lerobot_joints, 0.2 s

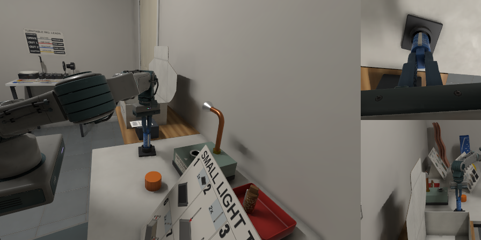R joints 51 71 94 111 -71 87 -39, 522 27 122, 0 -1 -100, -99 -15 0, 11. Torso joints 456. Camera 330 -661 462, 43 82 -38, 90 -44 7
{"j1.pos": 51.2, "j2.pos": 70.6, "j3.pos": 93.7, "j4.pos": 110.8, "j5.pos": -70.9, "j6.pos": 86.9, "j7.pos": -38.7, "grip.pos": 10, "t1.pos": 455.7}

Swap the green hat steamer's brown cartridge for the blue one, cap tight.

{"j1.pos": 51.5, "j2.pos": 67.3, "j3.pos": 96.7, "j4.pos": 108.4, "j5.pos": -66.8, "j6.pos": 89.3, "j7.pos": -31.9, "grip.pos": 0, "t1.pos": 457.5}
